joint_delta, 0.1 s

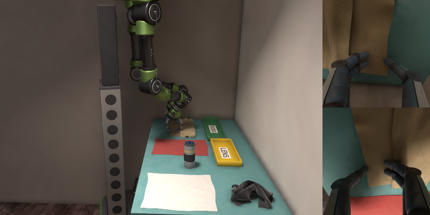R joints -37 -2 76 30 -99 49, 290 0 820, 2 -1 -100, 97 -25 2, 34, tips 0 -26 145, 12 25 146, -12 25 146. L joints -9 -6 80 -4 -112 -6, 329 189 821, 2 -1 -100, -97 25 -2, 34, tips 0 26 145, 12 -25 147, -12 -25 147. Torso joints 812. Base. Camera -136 -1674 1491, 19 94 -28, 98 -20 -1

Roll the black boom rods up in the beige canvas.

R500501496500502499501t500499500i500501500m500500500 L500501497500503500501t500500500i500500500m500500500 B500500500
